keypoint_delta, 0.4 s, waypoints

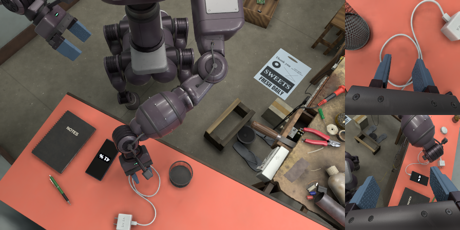R -263 575 444, 66 68 -31, -2 -41 -91, 94. L -107 884 129, 23 84 -50, -90 -1 -43, 41. Camera 951, 0 93 37, 100 0 0

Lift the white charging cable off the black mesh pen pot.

R500500500 L517424553478500490521500511
